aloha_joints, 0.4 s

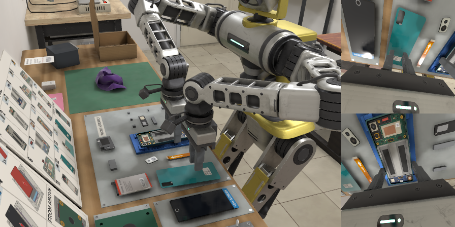R joints 110 2 -114 103 -74 64 -82, 342 45 26, 0 0 -100, -9 -100 0, 72. L joints 108 61 -112 124 -86 80 -124, 359 233 49, 0 0 -100, -9 -100 0, 23. Torso joints 361. Base. Camera 694 853 596, -34 -80 -50, -92 39 0
[1.892, 1.060, -1.959, 2.168, -1.498, 1.396, -2.161, 0.21, 1.920, 0.042, -1.997, 1.796, -1.290, 1.113, -1.437, 0.65, 0.361, 0.000, 0.000, 0.000]

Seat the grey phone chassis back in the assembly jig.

[1.892, 1.059, -1.959, 2.168, -1.498, 1.397, -2.161, 0.21, 1.917, 0.041, -2.001, 1.793, -1.295, 1.110, -1.438, 0.63, 0.361, 0.000, 0.000, 0.000]
